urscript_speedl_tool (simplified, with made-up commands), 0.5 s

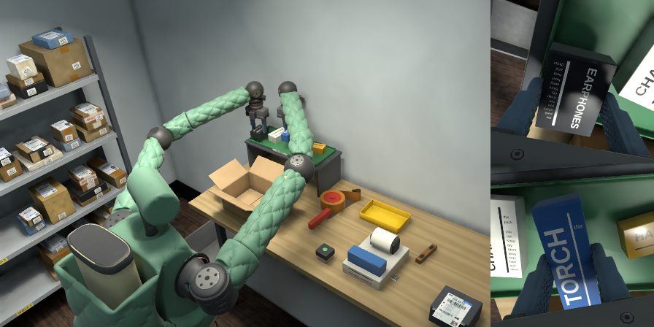R 86 1068 1890, 0 100 0, 82 0 -58, 37. L -64 1087 1977, 0 100 0, 78 0 -63, 57. Base. Camera 1305, -7 54 84, 99 12 0

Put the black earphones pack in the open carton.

right: speedl(in_tool([0.000, 0.000, 0.000, 0.00, 0.00, 0.00]), a=5)
right: rq_move(183)
left: speedl(in_tool([0.000, 0.000, -0.025, 0.00, 0.00, 0.00]), a=5)
left: rq_move(136)
set_base([0.000, 0.000, 0.000])
